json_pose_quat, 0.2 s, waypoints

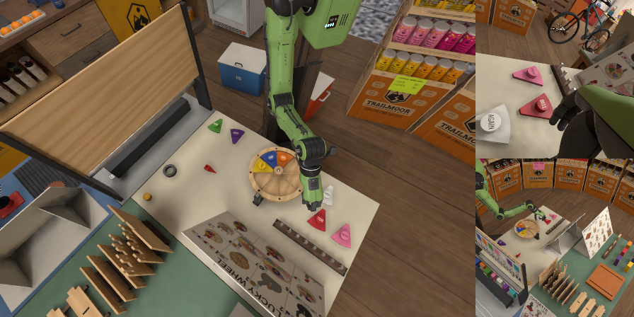R 568 -181 74, -8 -1 -100, 99 -6 -8, 49, tips 15 15 124, 24 79 125, 6 79 126, -10 40 66. Base. Camera 755 -440 849, -46 4 -89, 22 97 -6
{"arm": {"position": [0.568, -0.181, 0.074], "rotation": [0.024, -0.728, -0.685, 0.035], "gripper": 0.049, "thumb": [0.015, 0.015, 0.124], "index": [0.024, 0.079, 0.125], "middle": [0.006, 0.079, 0.126], "ring": [-0.010, 0.040, 0.066]}, "base": [0.000, 0.000, 0.000]}

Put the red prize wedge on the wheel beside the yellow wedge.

{"arm": {"position": [0.640, -0.158, 0.057], "rotation": [0.002, -0.709, -0.706, 0.006], "middle": [0.006, 0.079, 0.125]}}
